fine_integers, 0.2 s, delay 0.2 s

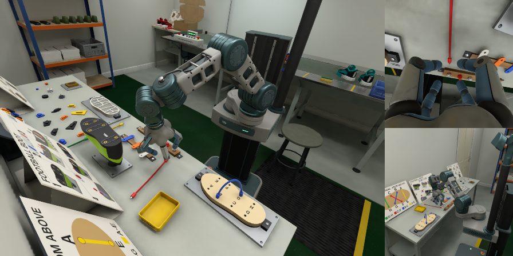R 520 -113 83, -33 -5 -94, -56 -79 24, 57, tips 0 -34 158, 39 0 158, 0 41 158, -40 0 158. Base. Camera 982 288 609, -70 -43 -57, -56 82 7
51955,-11332,8318,28044,-9343,-4531,5654,0,-3442,15776,3856,0,15776,0,4112,15806,-4025,0,15792,0,0,0

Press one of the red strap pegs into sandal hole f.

51885,-11642,7698,28023,-9321,-4414,4282,0,-2945,15673,3110,0,15726,0,3216,15757,-3200,0,15743,5,0,5
